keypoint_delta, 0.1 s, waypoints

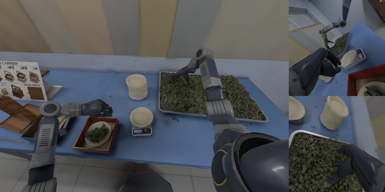R 267 475 563, 22 97 -8, -80 23 56, 95, tips 15 -8 124, 21 102 125, 4 102 125, -13 102 121, -27 98 105. L -197 482 308, 45 86 25, -85 50 -17, 4, tips 15 -37 125, 23 -56 126, 6 -56 125, -10 -40 66, -22 -39 60. Base. Head -12 47. Camera 1382, 0 73 68, 100 0 0

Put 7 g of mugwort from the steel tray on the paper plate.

R499500500497506506486498509t500500500i500500500m500501500r500500500l499503498 L499500500505498500497502499t500498500m499500500r500501500l501500500 B500500500 E503500
